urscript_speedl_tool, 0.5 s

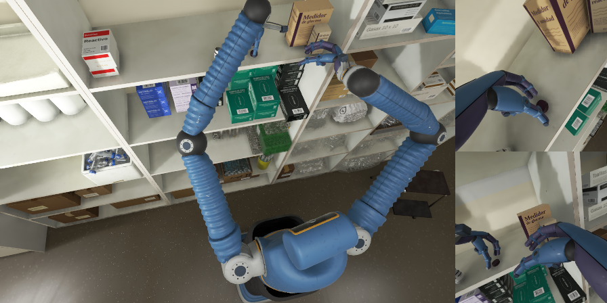R 293 626 708, -80 42 44, 43 -11 89, 52, tips 15 8 144, 24 75 142, 6 75 142, -9 31 70. L 121 684 819, 0 100 -2, -9 -2 -100, 52, tips 15 -8 144, 24 -74 142, 7 -75 142, -9 -31 70. Camera 2400, 1 89 45, 100 -2 0

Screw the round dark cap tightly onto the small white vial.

speedl(in_tool([0.001, -0.003, 0.000, 0.00, 0.00, 0.00]), a=5) # right
rq_move(141) # right
set_thumb([0.000, 0.000, 0.000]) # right
set_index([0.000, 0.000, 0.000]) # right
set_middle([0.000, 0.000, 0.000]) # right
set_ring([0.000, 0.000, 0.000]) # right
speedl(in_tool([0.000, -0.001, 0.024, -0.05, 0.01, 0.00]), a=5) # left
rq_move(141) # left
set_thumb([0.000, 0.000, 0.000]) # left
set_index([0.000, 0.000, 0.000]) # left
set_middle([0.000, 0.000, 0.000]) # left
set_ring([0.000, 0.000, 0.000]) # left
